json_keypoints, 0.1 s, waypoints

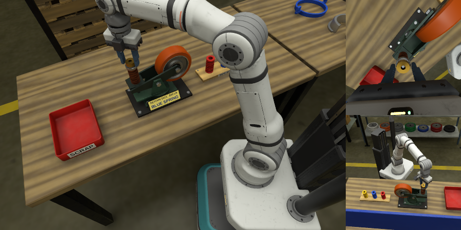R 520 -273 229, -1 0 -100, -96 28 1, 44. Base. Camera 320 321 741, 6 -57 -82, -100 -3 -6
{"arm": {"points": [520.6, -273.2, 348.8, 550.5, -282.4, 228.6, 489.2, -264.2, 229.0]}, "base": [0.0, 0.0, 0.000]}

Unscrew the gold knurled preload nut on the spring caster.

{"arm": {"points": [519.4, -272.2, 349.2, 534.8, -301.3, 229.4, 503.7, -245.5, 228.9]}, "base": [0.2, 0.0, 0.000]}
